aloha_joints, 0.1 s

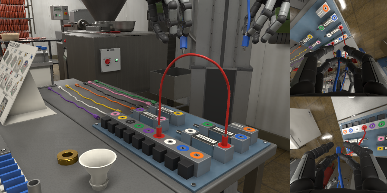R joints 4 2 79 47 139 153 -94, 572 -142 331, 20 34 -92, -75 -55 -37, 22, tips 18 -20 146, 18 19 146, -18 9 147, -18 -10 147. L joints -10 -23 73 91 127 165 -32, 452 42 325, 27 -39 -88, 93 33 14, 22, tips 18 19 147, 18 -19 146, -18 -8 146, -18 10 147. Torso joints 828. Base. Camera 1146 -71 355, -93 -23 -29, -24 97 0
[-0.178, -0.396, 1.276, 1.589, 2.224, 2.881, -0.565, 0.17, 0.018, 0.019, 0.147, 0.018, -0.019, 0.146, -0.018, -0.008, 0.146, -0.018, 0.010, 0.147, 0.067, 0.031, 1.374, 0.825, 2.420, 2.672, -1.639, 0.18, 0.018, -0.020, 0.146, 0.018, 0.019, 0.146, -0.018, 0.009, 0.147, -0.018, -0.010, 0.147, 0.828, 0.000, 0.000, 0.000]

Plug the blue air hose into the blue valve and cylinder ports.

[-0.182, -0.396, 1.276, 1.590, 2.222, 2.881, -0.563, 0.18, 0.018, 0.019, 0.147, 0.018, -0.019, 0.146, -0.018, 0.044, 0.094, -0.018, -0.044, 0.094, 0.069, 0.029, 1.376, 0.825, 2.420, 2.674, -1.641, 0.18, 0.018, -0.020, 0.146, 0.018, 0.019, 0.147, -0.018, -0.045, 0.093, -0.018, 0.044, 0.094, 0.828, 0.000, 0.001, 0.000]
